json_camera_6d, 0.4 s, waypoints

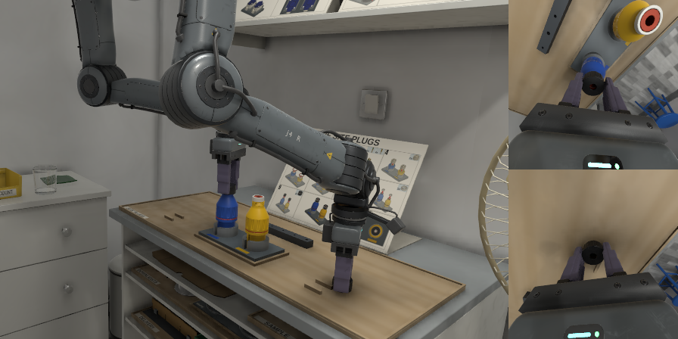R 174 218 845, -5 98 20, -30 17 -94, 36. L -64 42 1055, -5 98 20, -36 17 -92, 39. Base. Camera 398, 6 -98 -20
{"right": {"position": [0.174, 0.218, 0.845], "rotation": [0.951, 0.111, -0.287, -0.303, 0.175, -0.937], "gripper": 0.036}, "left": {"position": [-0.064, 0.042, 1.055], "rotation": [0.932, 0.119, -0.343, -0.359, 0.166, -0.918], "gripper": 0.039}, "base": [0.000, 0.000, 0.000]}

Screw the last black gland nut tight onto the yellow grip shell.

{"right": {"position": [0.174, 0.219, 0.846], "rotation": [0.951, 0.112, -0.287, -0.304, 0.175, -0.937], "gripper": 0.001}, "left": {"position": [-0.065, 0.042, 1.056], "rotation": [0.932, 0.119, -0.343, -0.359, 0.166, -0.918], "gripper": 0.000}, "base": [0.000, 0.000, 0.000]}
